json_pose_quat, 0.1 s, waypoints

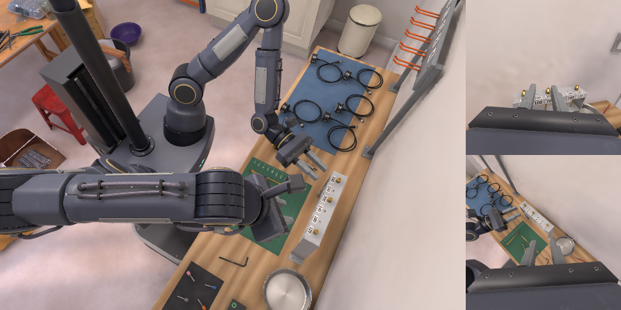R 515 -91 467, 38 41 -83, 74 -68 0, 27. L 550 137 278, 94 -32 -9, -32 -95 1, 30. Base. Camera 523 -299 1036, -25 42 -87, 87 49 -1
{"right": {"position": [0.515, -0.091, 0.467], "rotation": [0.118, -0.876, -0.385, -0.266], "gripper": 0.027}, "left": {"position": [0.550, 0.137, 0.278], "rotation": [0.111, 0.730, -0.117, 0.665], "gripper": 0.030}, "base": [0.000, 0.000, 0.000]}

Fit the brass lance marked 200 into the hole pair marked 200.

{"left": {"position": [0.513, 0.175, 0.287], "rotation": [0.109, 0.734, -0.116, 0.660]}, "base": [0.001, 0.000, -0.001]}
